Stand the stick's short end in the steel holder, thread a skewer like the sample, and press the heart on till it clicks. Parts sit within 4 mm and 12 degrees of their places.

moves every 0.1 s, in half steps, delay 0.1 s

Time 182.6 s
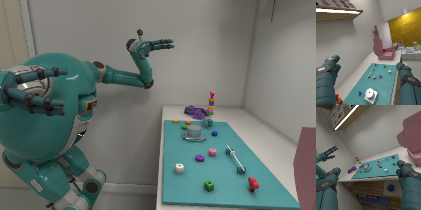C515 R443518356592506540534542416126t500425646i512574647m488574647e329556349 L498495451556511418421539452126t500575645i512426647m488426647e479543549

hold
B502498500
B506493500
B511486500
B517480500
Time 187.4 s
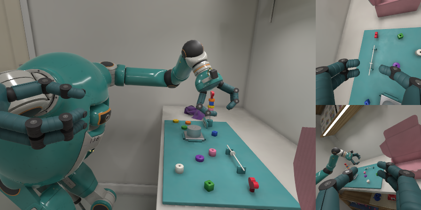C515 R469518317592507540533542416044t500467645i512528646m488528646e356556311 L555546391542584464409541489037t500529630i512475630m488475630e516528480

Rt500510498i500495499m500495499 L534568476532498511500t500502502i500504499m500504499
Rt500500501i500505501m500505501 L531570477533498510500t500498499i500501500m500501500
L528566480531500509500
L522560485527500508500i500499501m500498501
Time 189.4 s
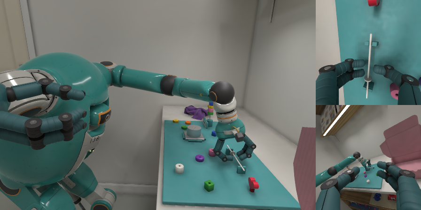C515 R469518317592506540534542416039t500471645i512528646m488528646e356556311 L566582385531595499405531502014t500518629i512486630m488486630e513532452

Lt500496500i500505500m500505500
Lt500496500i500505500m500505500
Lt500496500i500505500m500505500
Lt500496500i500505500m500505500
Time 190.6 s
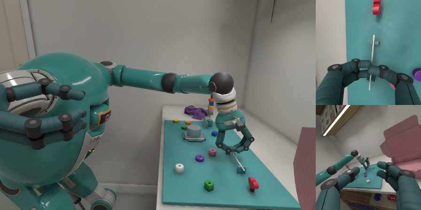C515 R469518317592506540534542416039t500471645i512528646m488528646e356556311 L566574386531595493405531500000t500507627i512498629m488498629e514530455

L486458533465498498500t500496499m500503499
L482464538464500500500
L480466539464500500500t500496498
L479468541464498500500t500499500i500501500m500501500
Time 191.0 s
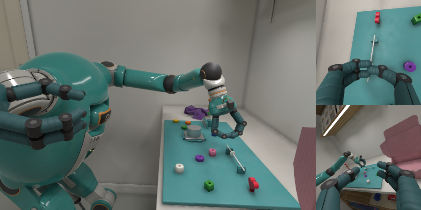C515 R469518317592506540534542416039t500471645i512528646m488528646e356556311 L563566392532589469405531491000t500506628i512498629m488498629e516534474

L479470541463498502500t500501500i500500501m500499500
L478472543463500502500
L478474543464500500500
L478476545464498500500t500499500i500500499
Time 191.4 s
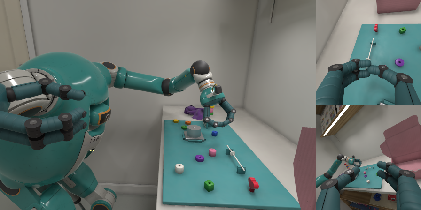C515 R469518317592506540534542416039t500471645i512528646m488528646e356556311 L558559401532578446405527482000t500507628i512497630m488497630e512541493

L478478545464498500500m500501500
L478478545464500500500
L476480544464500500500
L475482546462500499500
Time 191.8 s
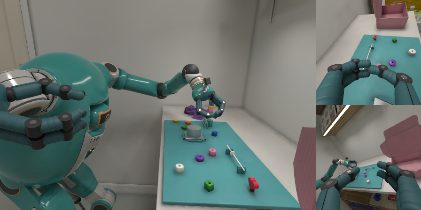C515 R469518317592506540534542416039t500471645i512528646m488528646e356556311 L553553410533561428406521474000t500507628i512497630m488497630e504550510

L475484546462500499500e437550556
L475484546464498500500
L476486544464498500500
L475486546463500497500
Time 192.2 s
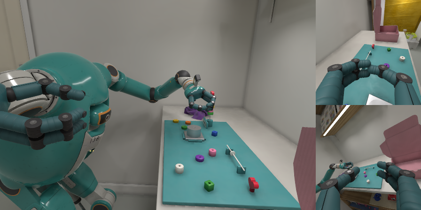C515 R469518317592506540534542416039t500471645i512528646m488528646e356556311 L548549420535539415406514468000t500507628i512497630m488497630e490559523

L476492549462500499500
L477496547464498500500
L477506541467498499500
L481514536470500500500
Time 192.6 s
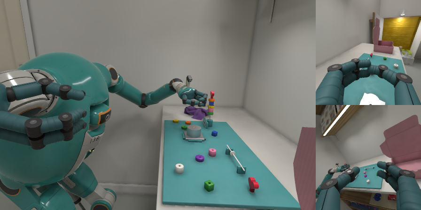C515 R469518317592506540534542416039t500471645i512528646m488528646e356556311 L542547430536514408407505465000t500507628i512497630m488497630e475570529

L490518522477500500500
L497518509485498499500
hold
L500504500498500499500
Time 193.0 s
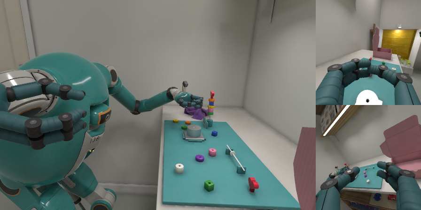C515 R469518317592506540534542416039t500471645i512528646m488528646e356556311 L540550434536500407407500464000t500507628i512497630m488497630e464581527

hold
hold
L502500494504502501500
L505500485510502501500t500504501i500495501m500495501
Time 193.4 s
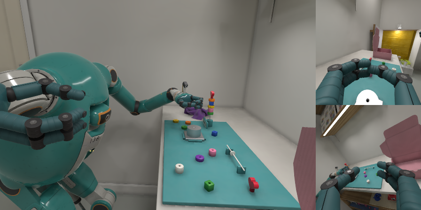C515 R469518317592506540534542416039t500471645i512528646m488528646e356556311 L540550434536500407407500464000t500507628i512497630m488497630e463582526

L509500474521502501500t500512501i500487501m500487501
L515500465528502499500t500517501i500482501m500485500
L517500457534502499500t500514501i500484500m500483500
L520502456536500500500
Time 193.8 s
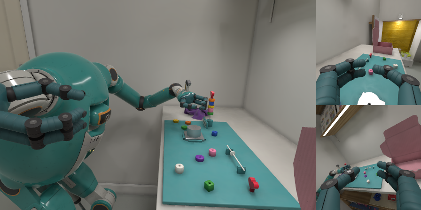C515 R469518317592506540534542416039t500471645i512528646m488528646e356556311 L543551428535515407406506466018t500520630i512484631m488485631e471574528

L520502456538500501500t500503500i500495500
L520502456538500501500
L522502455538502501500
L521504454537502503500
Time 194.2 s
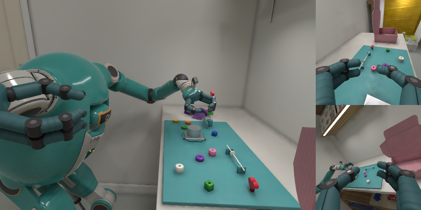C515 R469518317592506540533542416039t500471645i512528646m488528646e356556311 L547552418534540415406515469031t500525630i512477631m488476631e487561525

L521504452537500503500
L521504454538500501500
L521506454538502501500
L519508452538502501500
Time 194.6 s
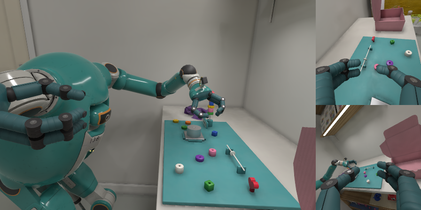C515 R469518317592507540533542416039t500471645i512528646m488528646e356556311 L552553409533562429406522475032t500525630i512477631m488476631e502550513

L519510452538502501500
L521510454536502500500
L521512454536502500500
L520514456538500501500
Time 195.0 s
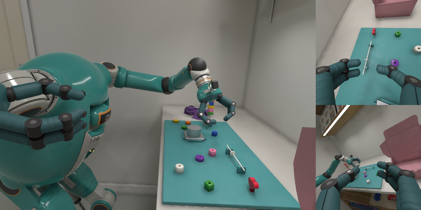C515 R469518317592507540533542416039t500471645i512528646m488528646e356556311 L556556399532580448405527483032t500525630i512477631m488476631e512540496

L520516456539500499500
L520520456537502498500
L519526460536502500500
L519530464536500500500
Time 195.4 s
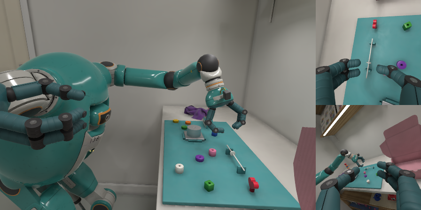C515 R469518317592507540533542416039t500471645i512528646m488528646e356556311 L561560390531591472405530493032t500525630i512477631m488476631e517530476

L516534472536500500500
L511534481532502499500
L508528490523502500500
L506518496513500498500
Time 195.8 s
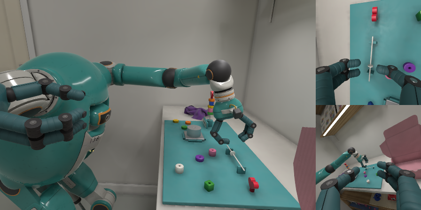C515 R469518317592507540533542416039t500471645i512528646m488528646e356556311 L564567386531595495405531501032t500525630i512477631m488476631e515525457

L503508499507500498500
hold
hold
hold
L502514501t500494500i500505500m500505500
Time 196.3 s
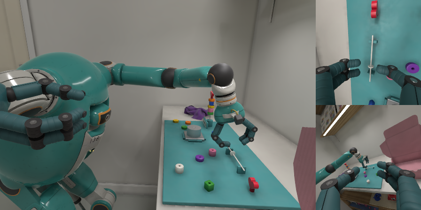C515 R469518317592506540534542416039t500471645i512528646m488528646e356556311 L564569385531595500405531503032t500525630i512477631m488476631e514524453

L504530499
L506544500i500505500m500505500
L509548499500498500500t500497500i500505500m500505500
L508546501m500504500
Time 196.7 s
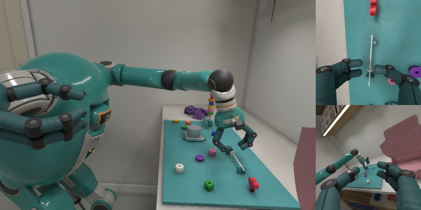C515 R469518317592506540534542416039t500471645i512528646m488528646e356556311 L565575385531595499405531503022t500520630i512481631m488480631e514527452

L506538500t500498500i500505500m500505500
L504524501t500497500i500505500m500505500
Lt500496500i500505500m500505500
L501502498t500496500i500505500m500505500
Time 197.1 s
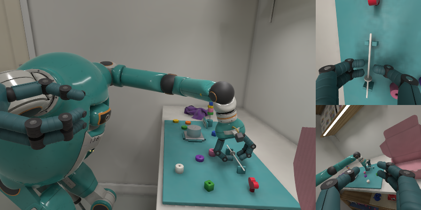C515 R469518317592506540534542416039t500471645i512528646m488528646e356556311 L566583386531595500405531502014t500517630i512486631m488486631e513531452

Lt500496500i500505500m500505500
Lt500496500i500505500m500505500
Lt500496500i500505500m500505500
Lt500495499i500504500m500505500
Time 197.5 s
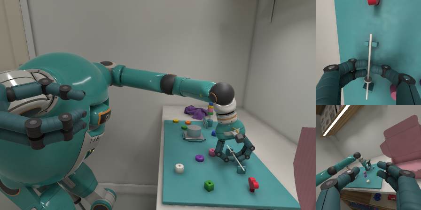C515 R469518317592506540534542416039t500471645i512528646m488528646e356556311 L567583385531595500405531502004t500512630i512492631m488491631e513531452

Lt500499498i500501499m500501499
Lt500497497i500503498m500502498
L500496500t500495495i500505496m500504496
L498492499t500494496m500505497
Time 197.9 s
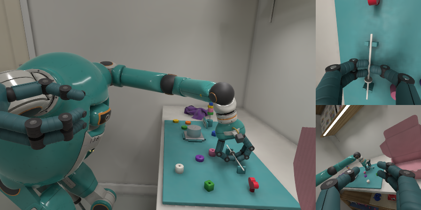C515 R469518317592506540534542416039t500471645i512528646m488528646e356556311 L567583385531595500405531502001t500511630i512493631m488493631e513531452

L498486499t500494497i500506497m500505497
L500482500m500505498
L500480500
L499480502
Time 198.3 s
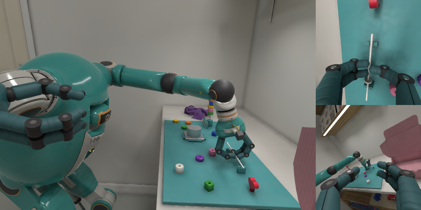C515 R469518317592506540534542416039t500471645i512528646m488528646e356556311 L566580385531595500405531502000t500510629i512494630m488494630e514530452

L500486500
hold
L500500500
hold
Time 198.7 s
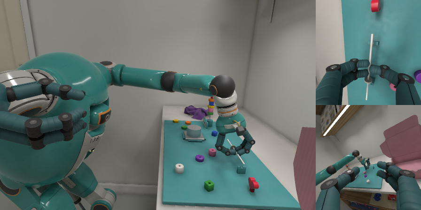C515 R469518317592506540534542416039t500471645i512528646m488528646e356556311 L566577385531595500405531502000t500510629i512494630m488494630e514528452

L500498500
L499492502496500501500
L499482502491500501500e504504518
L499470510483500500500
L492462516473500499500
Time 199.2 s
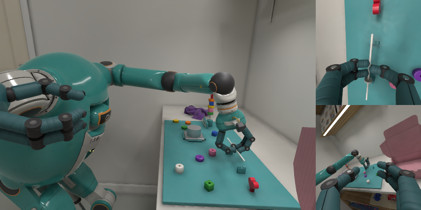C515 R469518317592506540534542416039t500471645i512528646m488528646e356556311 L566575386531595495405531500000t500510629i512494630m488494630e514528454

L488460528467498499500
L483460536464498500500
L480462539462498499500
L479466541462500499500
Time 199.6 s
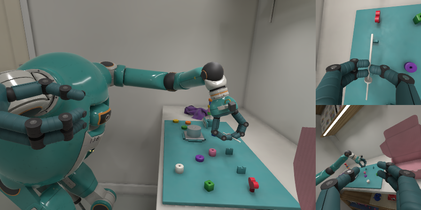C515 R469518317592506540534542416039t500471645i512528646m488528646e356556311 L563566391532591472405531491000t500510629i512494630m488494630e516531471

L479470541463500502500
L478472543463500502500
L478474545462498499500
L478474545462498499500e464546583
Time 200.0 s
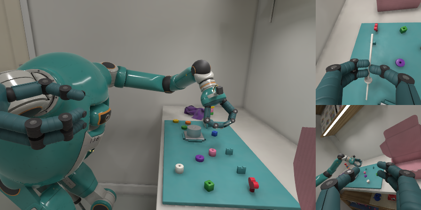C515 R469518317592506540534542416039t500471645i512528646m488528646e356556311 L558559400532579449405527483000t500510629i512494630m488494630e513538492

L477476547462500499500
L477480547464500500500
L477480547462500499500
L478480545462500499500
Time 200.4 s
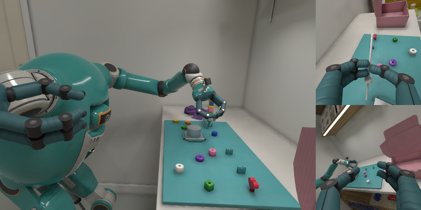C515 R469518317592506540534542416039t500471645i512528646m488528646e356556311 L553553409534562429406522475000t500510629i512494630m488494630e505547510

L477482547462498499500
L475484546461498501500
L474486548462500499500
L475488546462500499500
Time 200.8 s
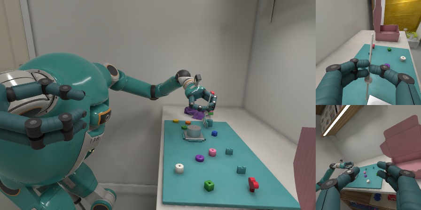C515 R469518317592506540534542416039t500471645i512528646m488528646e356556311 L548549419534540415406514468000t500510629i512494630m488494630e492556524

L474492548462500499500
L475498546464500500500
L476506543466498501500
L480514538468498499500
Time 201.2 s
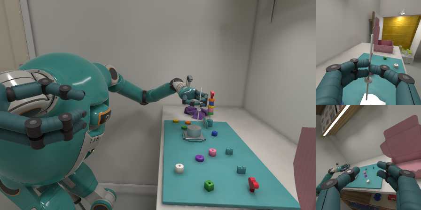C515 R469518317592506540534542416039t500471645i512528646m488528646e356556311 L543547429535515408406505465000t500510629i512494630m488494630e476566532

L489518524475498498500
L497518509484500498500
L499512502
Lt500495498i500505497m500505497
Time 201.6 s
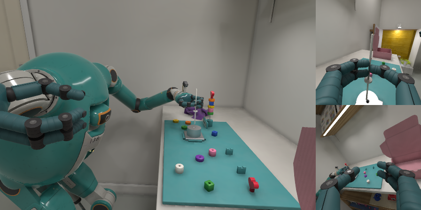C515 R469518317592506540534542416039t500471645i512528646m488528646e356556311 L540550434536500407407500464000t500510629i512494630m488494630e464578529

hold
hold
L499504497499500502500
L499506496499500504500
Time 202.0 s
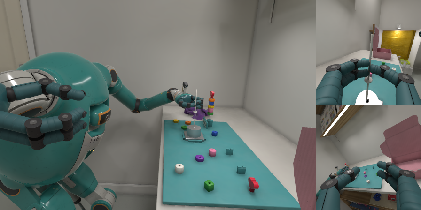C515 R469518317592506540534542416039t500471645i512528646m488528646e356556311 L540550434536500407407500464000t500510630i512494630m488494630e464579529

L499506496499500504500
L501504498499500504500
L501506498
L500508500
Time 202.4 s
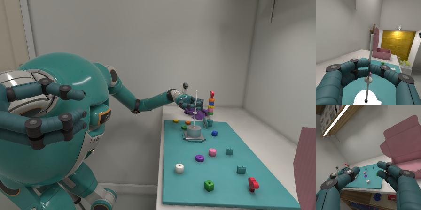C515 R469518317592506540534542416039t500471645i512528646m488528646e356556311 L540552433536500407407497464000t500510630i512494630m488494630e464579529

L500510500
L500512500
L500524500
L502534501
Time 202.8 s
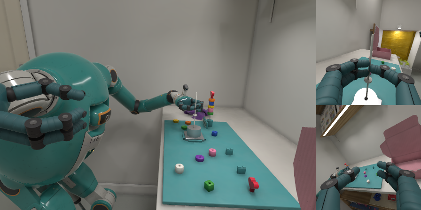C515 R469518317592506540534542416039t500471645i512528646m488528646e356556311 L540554433536500407407497464000t500510630i512495630m488494630e463581528

L500536500
L500530500
L500518500
hold
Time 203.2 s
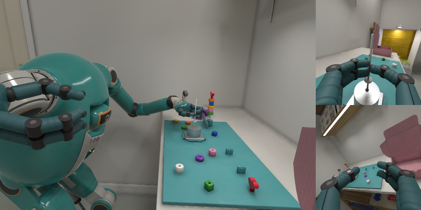C515 R469518317592506540534542416039t500471645i512528646m488528646e356556311 L540561433536500407407497464000t500510630i512495630m488494630e460584525

hold
hold
Lt500497500i500503499m500503499
Lt500510511i500488511m500488511
Lt500535519i500462520m500466520
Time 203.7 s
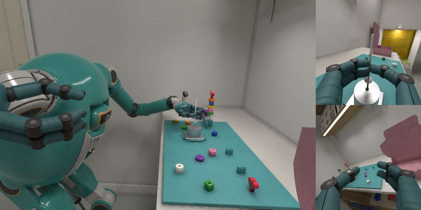C515 R469518317592506540534542416039t500471645i512528646m488528646e356556311 L540561433536500407407497464000t500511631i512494631m488493631e460585525

Lt500551516i500446517m500446516
Lt500552505i500452507m500450506
Li500468497m500467498
Lt500516496i500482496m500484497
